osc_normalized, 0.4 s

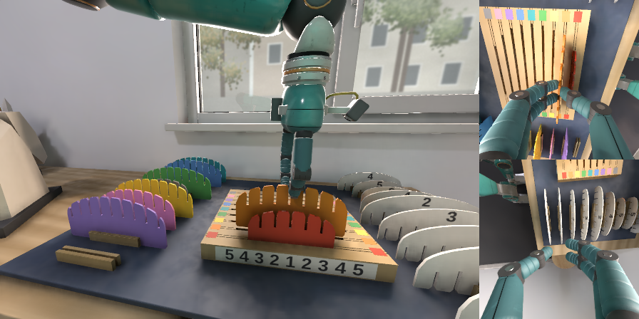R 398 -304 264, 7 1 -100, 100 1 7, 19, tips 0 -19 145, 12 18 147, -12 18 147. L 456 -13 122, 8 2 -100, -100 -5 -8, 0, tips 0 8 145, 12 -7 147, -12 -8 146. Base. Head 12 12. Camera 189 19 219, 96 20 -21, 21 -98 0

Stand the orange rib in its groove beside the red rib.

[0.000, 0.000, 0.000, 0.000, 0.000, 0.000, 0.69, 0.000, 0.000, 0.000, 0.000, 0.000, 0.000, 0.000, 0.000, 0.000, -0.002, -0.010, -0.052, 0.033, -0.015, 0.007, 1.00, 0.000, 0.000, 0.000, 0.000, 0.000, 0.000, 0.000, 0.000, 0.000, 0.000, 0.000, 0.000, 0.000, 0.000]
